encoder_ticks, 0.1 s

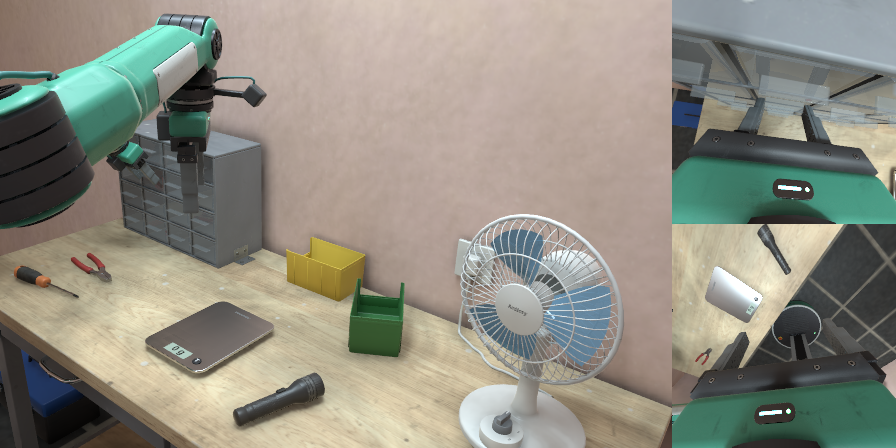R joints 107 10 -87 84 -74 98 -105, 564 49 410, 0 0 -100, 0 -100 0, 110. L joints -23 46 53 108 39 -83 22, 376 770 195, 43 43 -79, 71 -71 0, 56. Torso joints 767. Camera 644 -815 713, 14 91 -38, 99 -13 4
3264,2166,1063,3005,1205,3162,858,110,1790,2568,2648,3278,2488,1099,2295,56,767

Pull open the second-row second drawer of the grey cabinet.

3264,2166,1063,3007,1205,3162,859,110,1782,2559,2657,3294,2488,1092,2296,47,767
